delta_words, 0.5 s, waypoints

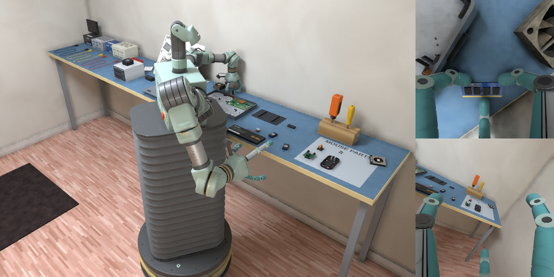R 164 689 975, 71 8 70, 70 4 -71, 142, tips 0 -82 147, 71 41 147, -71 41 147. L 151 969 2105, 0 100 0, -48 0 88, 47, tips 0 32 132, 27 -16 132, -27 -16 132. Base. Camera 1788, 0 53 85, 100 1 0

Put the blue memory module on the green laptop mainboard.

R right 0 L down 2 tipaway 0 close 10t500494500i495504501m505504500 B500500500
